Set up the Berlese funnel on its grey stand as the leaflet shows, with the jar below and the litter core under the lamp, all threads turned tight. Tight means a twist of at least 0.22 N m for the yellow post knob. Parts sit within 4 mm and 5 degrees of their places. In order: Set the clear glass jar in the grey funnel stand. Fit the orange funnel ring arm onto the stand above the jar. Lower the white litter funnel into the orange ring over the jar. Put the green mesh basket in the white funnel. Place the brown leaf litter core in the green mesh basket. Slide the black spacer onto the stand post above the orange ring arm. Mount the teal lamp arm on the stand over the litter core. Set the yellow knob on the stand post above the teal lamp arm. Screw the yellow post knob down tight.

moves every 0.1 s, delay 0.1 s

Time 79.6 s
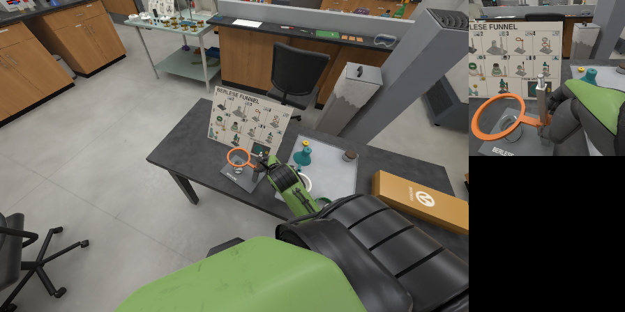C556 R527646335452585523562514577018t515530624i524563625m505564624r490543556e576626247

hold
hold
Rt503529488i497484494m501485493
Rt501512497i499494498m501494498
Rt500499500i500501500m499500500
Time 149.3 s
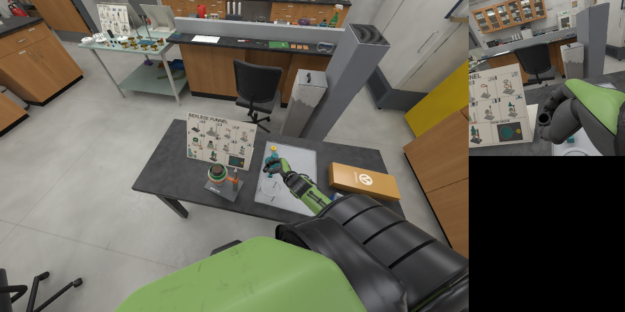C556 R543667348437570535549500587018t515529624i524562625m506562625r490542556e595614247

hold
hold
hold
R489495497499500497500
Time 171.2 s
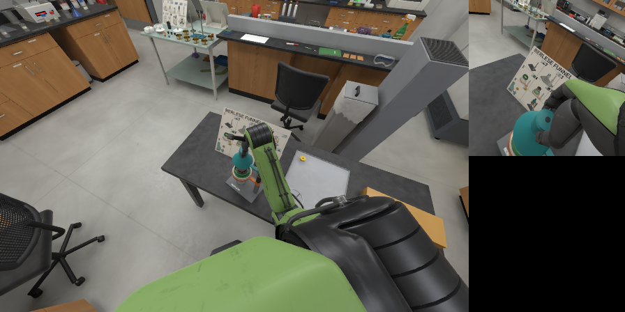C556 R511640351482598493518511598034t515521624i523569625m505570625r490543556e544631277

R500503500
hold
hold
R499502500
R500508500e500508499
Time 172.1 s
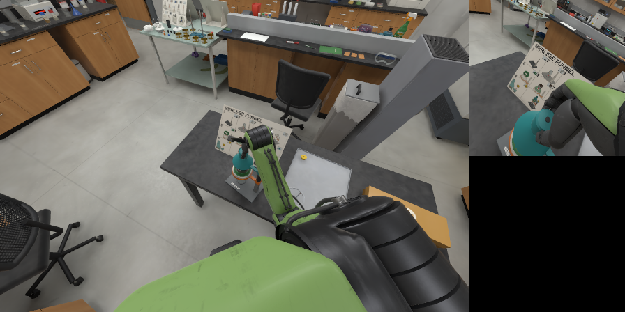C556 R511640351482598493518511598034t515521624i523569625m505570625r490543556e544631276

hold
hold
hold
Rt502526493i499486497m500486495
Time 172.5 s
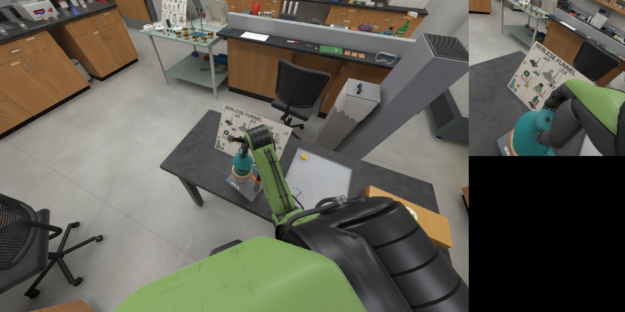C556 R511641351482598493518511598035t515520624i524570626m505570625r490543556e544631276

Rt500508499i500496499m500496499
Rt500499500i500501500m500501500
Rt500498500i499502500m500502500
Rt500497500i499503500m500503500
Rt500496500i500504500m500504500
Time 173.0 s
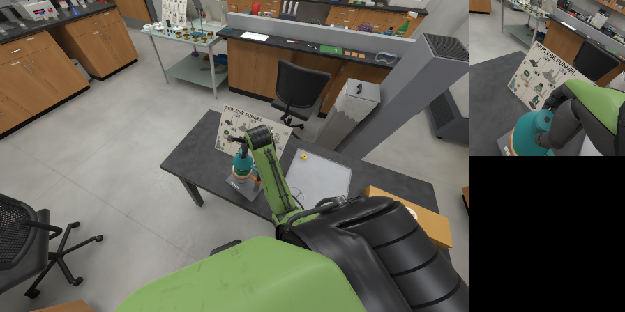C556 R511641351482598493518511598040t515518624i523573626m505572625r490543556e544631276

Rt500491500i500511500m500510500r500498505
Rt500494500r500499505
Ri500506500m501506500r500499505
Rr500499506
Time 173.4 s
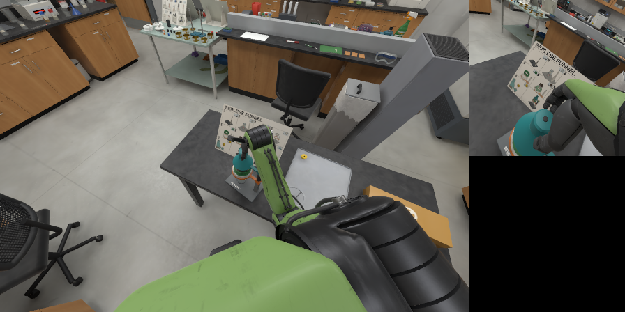C556 R511640351482598493518511598057t515511625i523583626m506582625r490541561e544631276

hold
Rr500499504
Rt500501500
hold
R500500500
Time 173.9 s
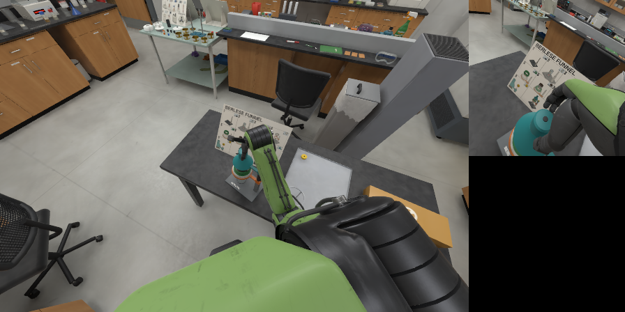C556 R511641351482598493518511598057t515511625i523583626m506582625r490540566e544631276

R500498500
R502490500500501500500
R505481502501503500500
R511474505501505499500
R519474507501508498500
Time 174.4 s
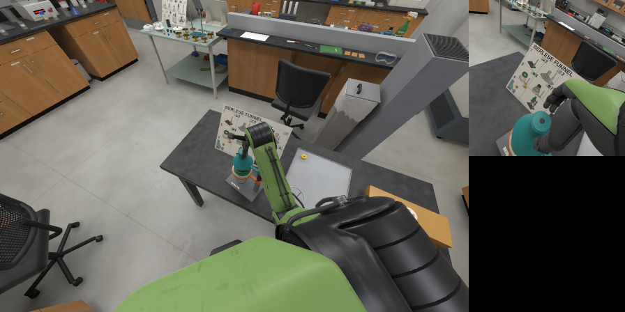C556 R513635352482598494521510597057t515511625i523583626m506582625r490540566e546630281

R533486512502512496500
R545501517504515495500
R550510518505515495500
R550514517506515495500
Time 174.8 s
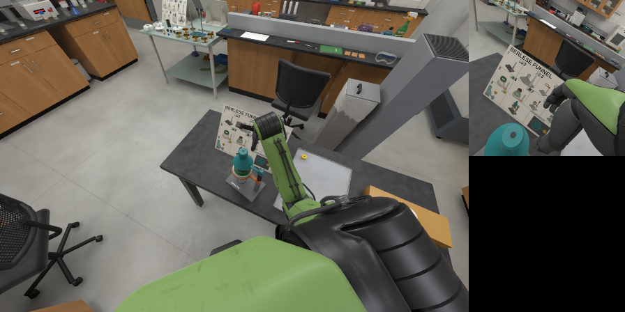C556 R528631358488599502540503592057t515511625i523583626m506582625r490540566e560625284

R550516516507514496500
R550517514509513497500
R550518513510513499500
R550518512511512500500
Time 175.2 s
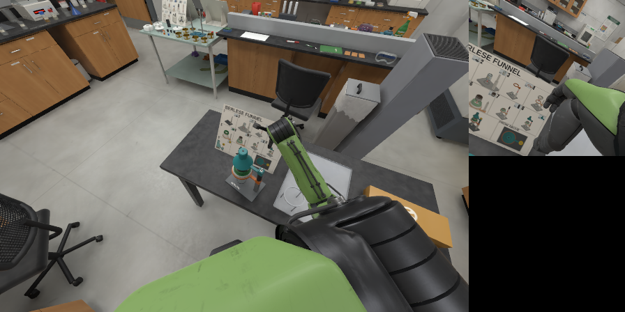C556 R550638366494599515558491581057t515511625i523583626m506582625r490540566e579619280

R548516510512510502500
R542514507511507503500
R533510505508505503500
R522506503506503502500
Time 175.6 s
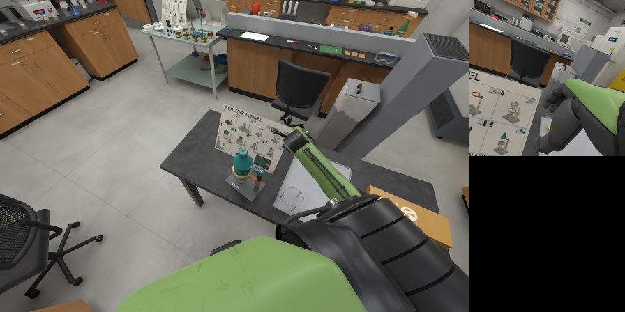C556 R570646371494595532569481570057t515511625i523583626m506582625r490540566e594610274

R511502502
hold
hold
hold
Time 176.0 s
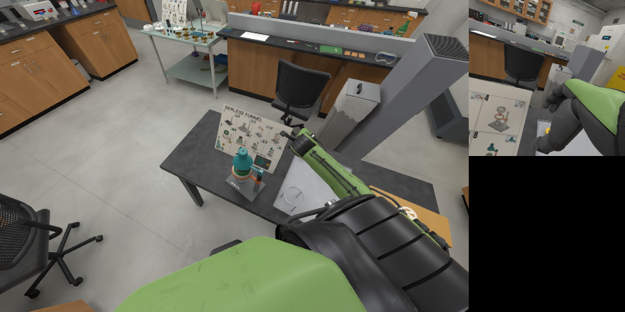C556 R573646372493594535570480569057t515511625i523583626m506582625r490540566e597608273

Rt500499500i500501500m500499500
R500500500t500494501i498507501m499487495
Rt500485500i495516500m498468477
Rt500480499i494519498m500465458
Rt501483498i494514497m502477458
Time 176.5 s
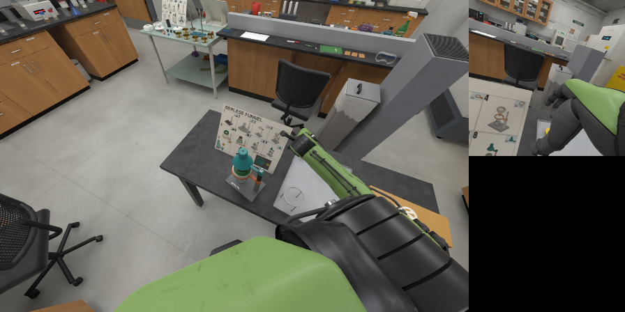C556 R573646372493594535570480569066t515493624i518601625m506546592r490540566e597608273

hold
hold
Rm500500497
hold
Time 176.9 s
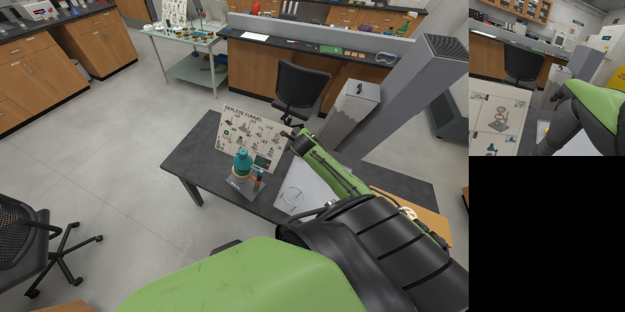C556 R573646372493594535570480569072t516488623i515606624m506543575r490540566e597608273

R500502500
R500508500e500508500
R499516499e501516500
R499522500e500522500
R500526500e499524499
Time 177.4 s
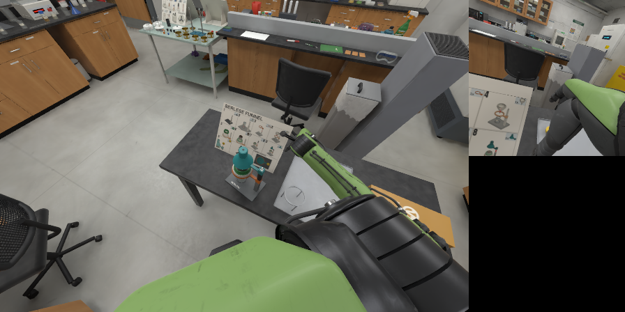C556 R573647371493594534570480569072t516488623i515606624m506543575r490540566e597610273

R500527500e498524499
R499524500e499523499
R499523500e499523500
R499523500e500522500
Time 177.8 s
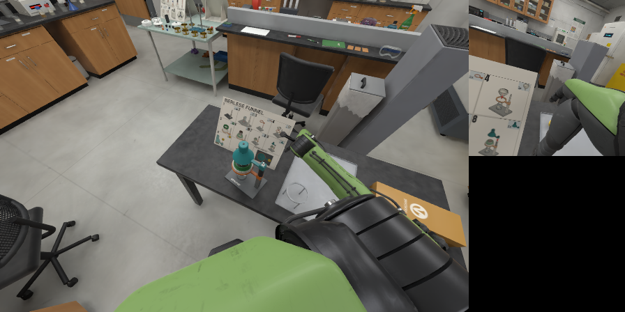C556 R573648372493594534570480569072t516488623i515606624m506543575r490540566e597610273

R499522500e500522500
R500519500e501521500
R500514500e502518501
R499507500
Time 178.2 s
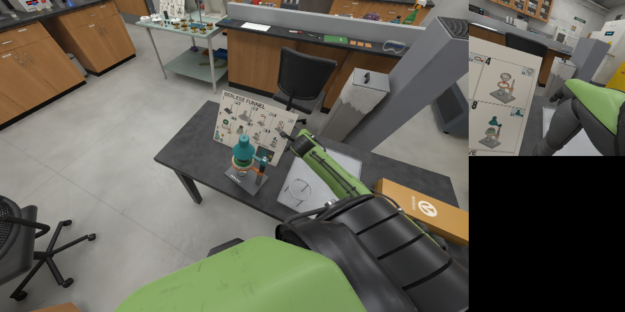C556 R573647372493594534570480569072t516488623i515606624m506543575r490540566e597609273

R499501500
hold
hold
hold
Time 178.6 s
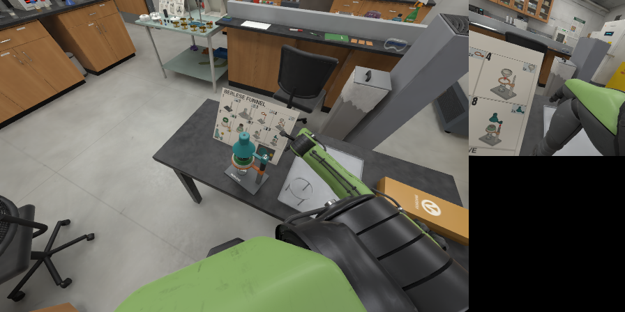C556 R573646372493594534570480569072t516488623i515606624m506543575r490540566e597608273

R510507502501501501500t500511502i500494502
R520513504502502501500t500517502i500489502
R528519508503504503500i500489501
R532523513504506506500t499510500i500489500
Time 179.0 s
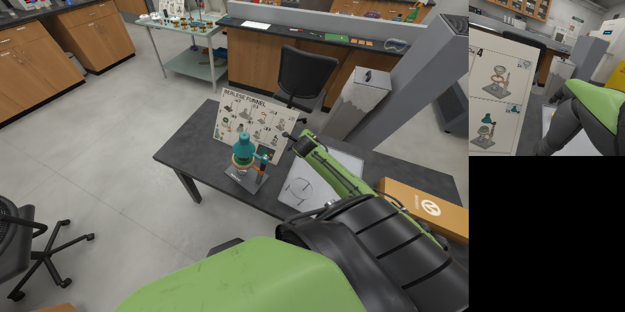C556 R579650373493593536572480567055t516501625i515597626m506543575r490540566e599606272

R533525518506507508500t499509499i500490499
R532525520507509511500t500503500i500489500
R531524519508509512500t500504500i500495500
R531521517509509512500t500503500i500497500
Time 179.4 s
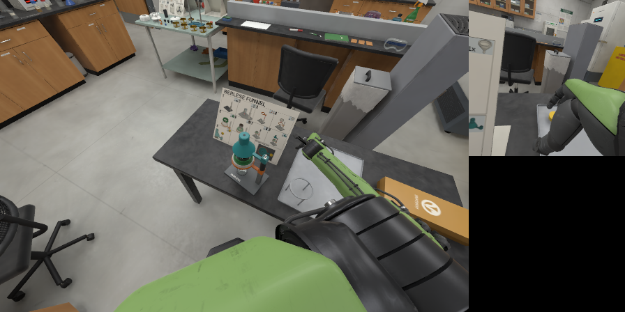C556 R592662381484588545581485556040t515509625i515583625m506543575r490540566e596608275

R532518515509509512500t501515499i501487499m500500497r500500498
R532516513509508512500t500499500i500499500m500500499r500501500
R529513510508508511500t500511499i500488499m500500498r500500499
R526510508507507509500t499495500i499506500m500500501r500500501
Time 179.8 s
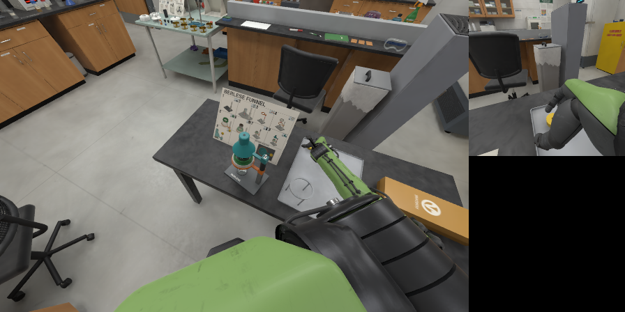C556 R605670388475577559589495545030t515516625i516577625m506543573r490540565e593610279

R520507505505506507500
R514505503504504505500
Rt500497500m500500501
hold
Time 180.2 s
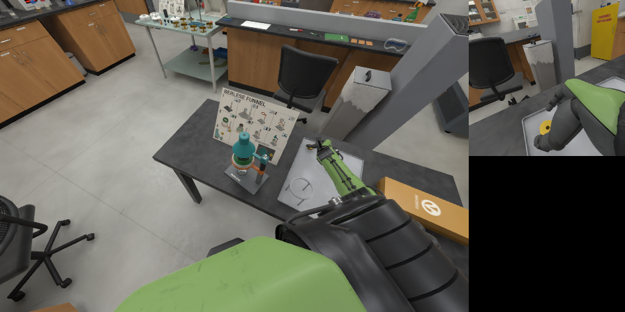C556 R613673390473570566593501538034t515513624i515581625m506543574r490540566e591610282

hold
hold
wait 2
R501500501
hold
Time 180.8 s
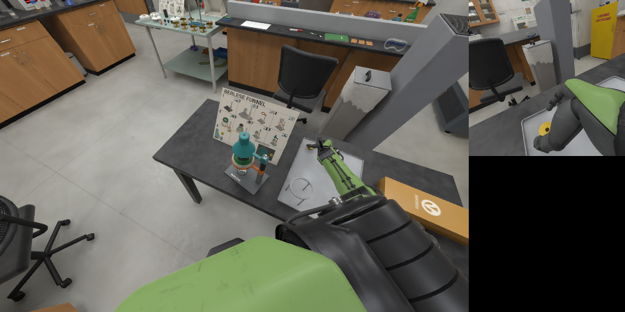C556 R613673390473570566593500538035t515513624i515581625m506543574r490540566e591610283

hold
hold
R499507500
R499513500500499500500
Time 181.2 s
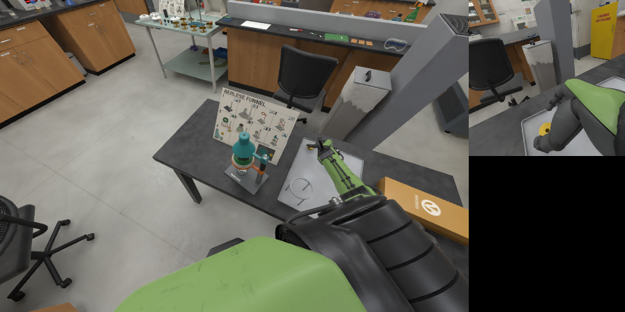C556 R613675390472570566592501538035t515513624i515581625m506543574r490540566e590610284

R500515501500498500500
R500513501
R500511500500499500500
R501508499
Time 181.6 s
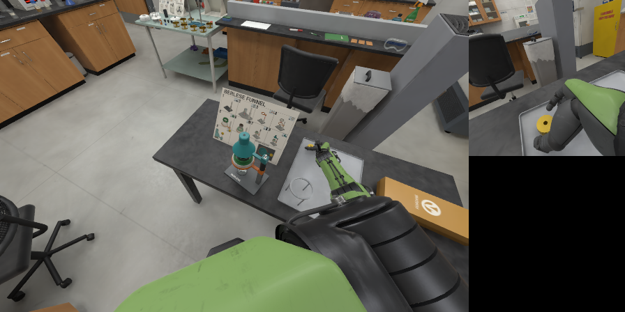C556 R613680390471570565592501540035t515513624i515581625m506543574r490540566e585612287

R500505500
hold
hold
Rt500505500i500496500
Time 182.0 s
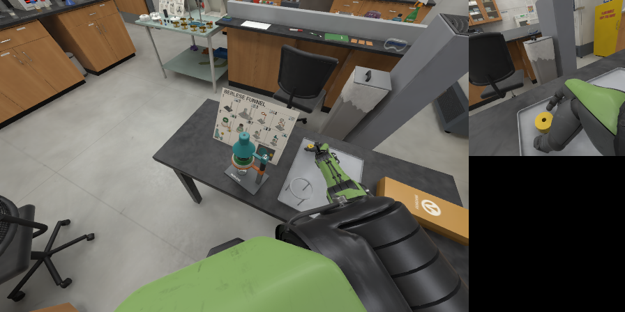C556 R613681390471570565592501540035t515513624i515581625m506543574r490540566e584612289

Rt500506500i500495500
Ri500495500
Rt500504500i500495500
Rt500504500i500495500
Rt500504500i500496500
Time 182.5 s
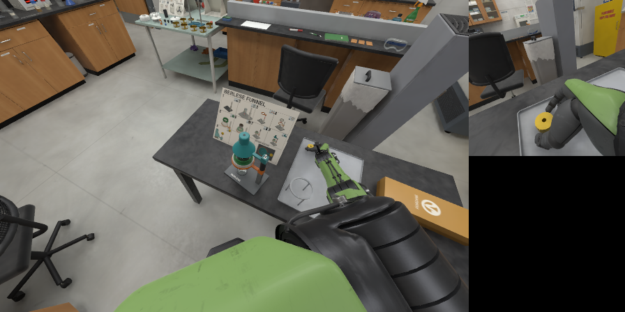C556 R613681390471570565592501540025t515519625i515575625m506543574r490540566e584612289

Rt500504500i500496500
Rt500504500i500496500
Rt500505500i500496500
Rt500501500i500499500
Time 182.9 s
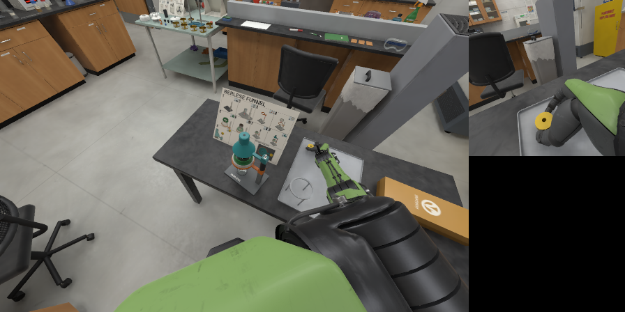C556 R613681390471570565592501540019t515523625i515571625m506543574r490540566e584612289

Rt501507499i501494499m500500499r500500499
Rt501513497i502487497m500500497r500500497
Rt501517495i502483495
Rm500500497r500500497
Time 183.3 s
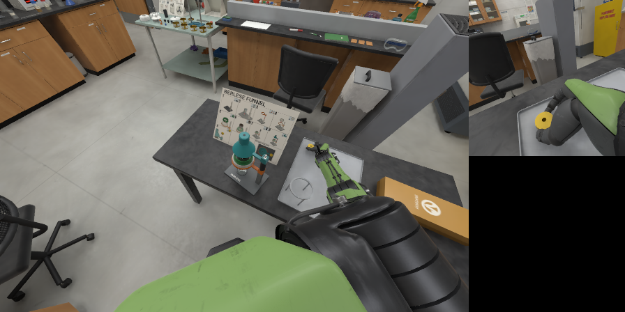C556 R613681390471570565592501540016t515525624i515569625m506543572r490540563e584612289

Rt501517495i502483495m500500497r500500497
Ri502483496m500500497
Rm500500497r500500497
R500498500m500500497
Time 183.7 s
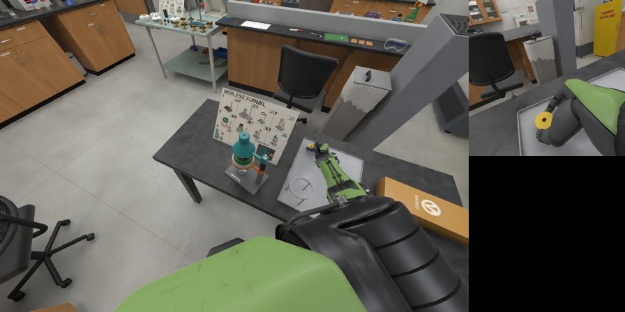C556 R613681390471570565592501540016t515525624i515569625m506543568r490540560e584612289

R500493499m500500497r500501497
R500488499500501500500
R499486499m500500497r500501498
R499487500500501500500
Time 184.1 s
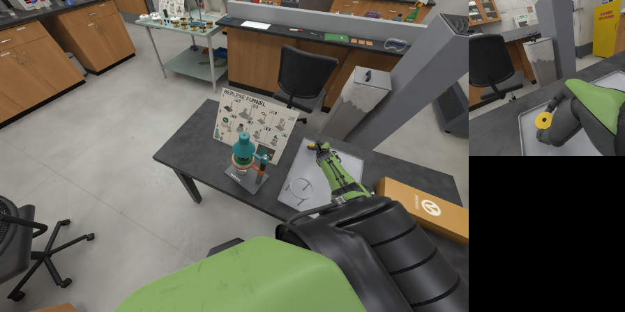C556 R613676390472570565592500539016t515525624i515569625m506544564r490541557e587611285

R500492500m500501498r500501499
hold
hold
hold
R500498500
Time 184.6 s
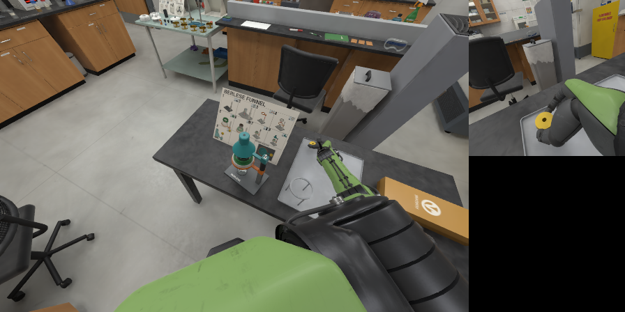C556 R613675390472570566592500538017t515525624i515569625m506544563r490542556e589610284

R499493500e501494500
R500486500e500487500
R500480500500500500500e500481500
R500476500e502478499
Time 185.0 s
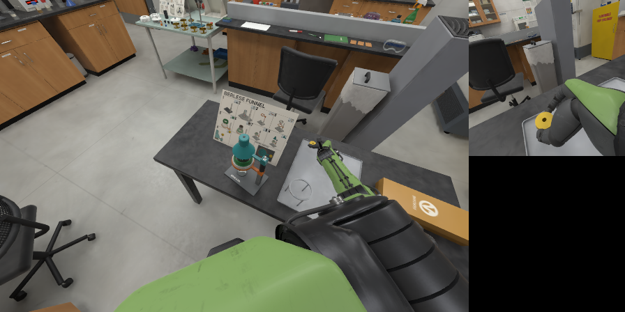C556 R613674390472570566592500538017t515525624i515569625m506544563r490542556e589610284

R500473500e504477497
R500476500e502478498
R500478499e501479499
R499479500e500479500
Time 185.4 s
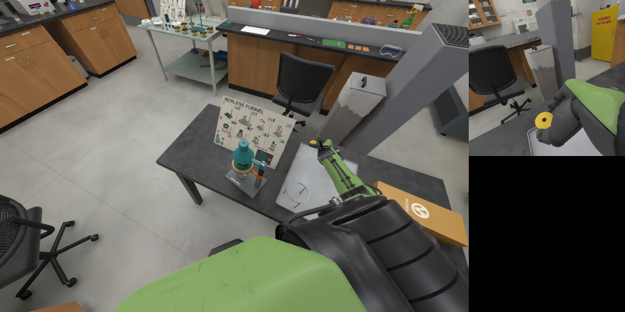C556 R613673390473570566592500538017t515525624i515569625m506544563r490542556e590611283

R499479500e499479500
R499479500e499479500
R500477500e501478499
R500478500e500479500
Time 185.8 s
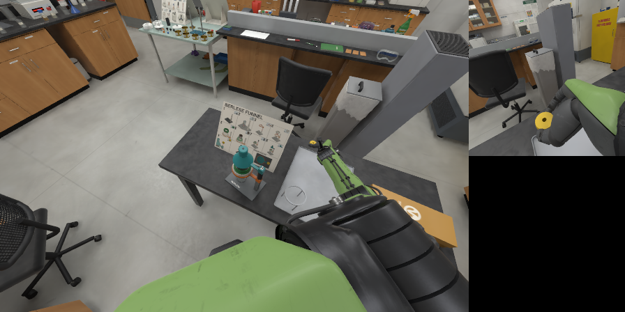C556 R613673390473570566592500538017t515525624i515569625m506544563r490542556e590610283

R500479500e500479500
R500480500e499480501
R500484500e497481503
R500490500e496487503
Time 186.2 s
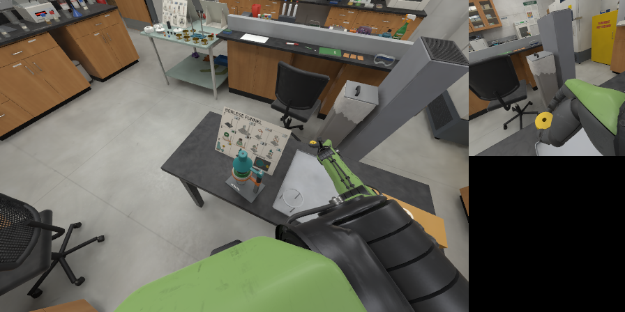C556 R613674390472570566592500538017t515525624i515569625m506544563r490542556e589611284

hold
hold
hold
hold
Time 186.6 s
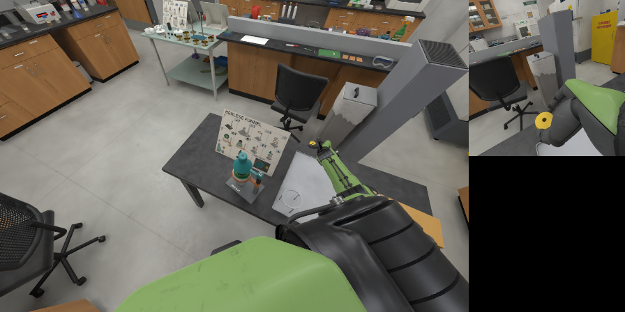C556 R613675390472570566592500538017t515525624i515569625m506544563r490542556e589610284

hold
R488498495500496499500
R475496490500491499500
R464494484500488499500
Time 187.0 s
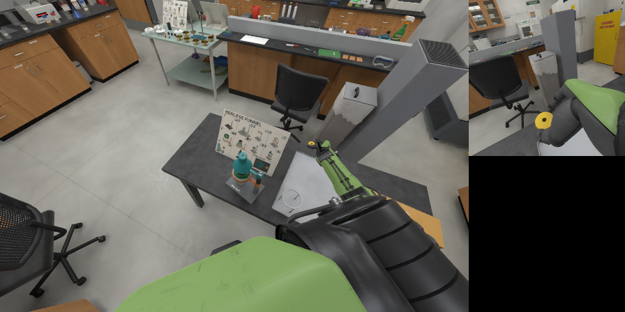C556 R606674387468571563589499546017t515525624i515569625m506544563r490542556e591611280

R457492480500486499500
R453490477500485499500
R452488476500485500500
R452486476500486500500
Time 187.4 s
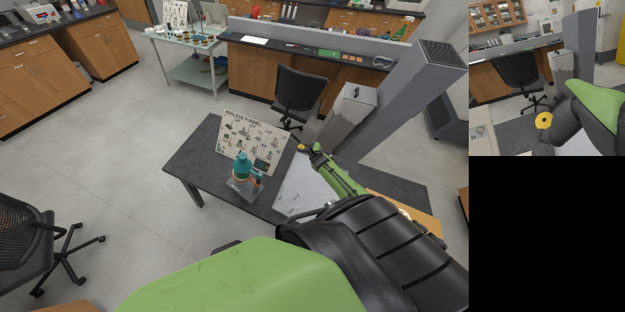C556 R588670379457571556578498562017t515525624i515569625m506544563r490542556e597609269

R453485476500486500500
R453483475501486500500
R454482474501487500500
R457481473500488501500
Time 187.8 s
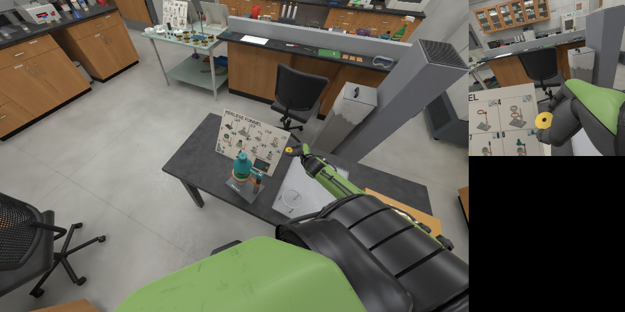C556 R567662368448571547565498576017t515525624i515569625m506544563r490542556e602606262

R459480471500488501500
R460479469500487500500
R461479467500487500500
R463479465499488501500
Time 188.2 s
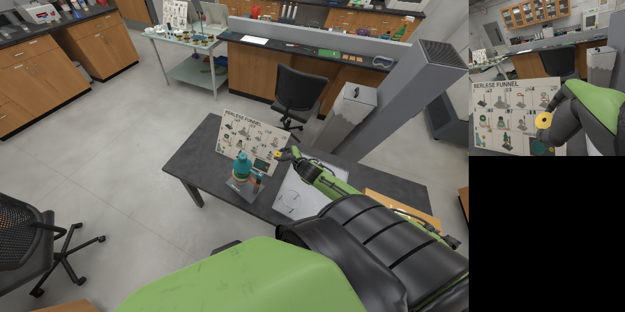C556 R547652353439571535548498588017t515525624i515569625m506544563r490542556e606602257

R465480464499489501500
R468484465499489501500
R472488467500490501500
R479492473500492501500
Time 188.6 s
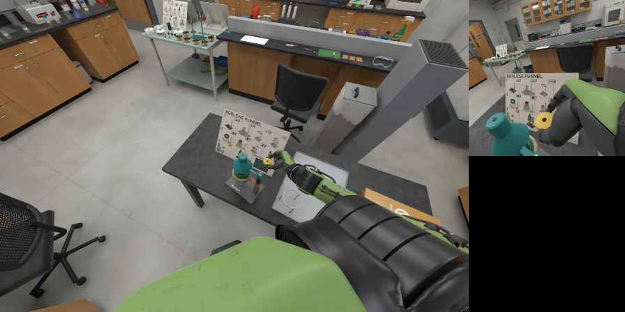C556 R535647339434571526536499593017t515525624i515569625m506544563r490542556e609599252

R486495481500495501500
R493498490500497501500t500517496m500501500r499501499
hold
hold
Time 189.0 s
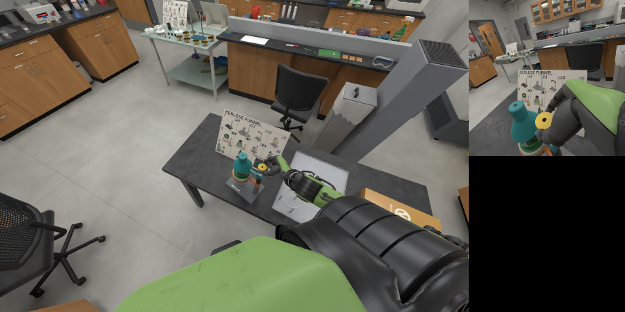C556 R531645334433570523531499595017t514525624i515569625m506545563r489543555e609599249

hold
R501505500499503501500
R501510499498505502500
R500511499499504501500
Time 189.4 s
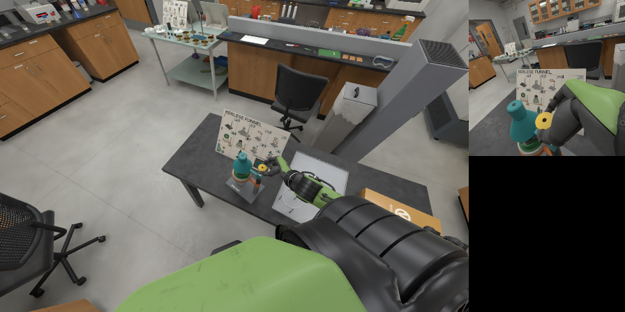C556 R532648334432569524535501594017t514525624i515569625m506545563r489543555e607601247

R499511500500503500500
R499511500
R500510500500501500500
R500509500500501500500
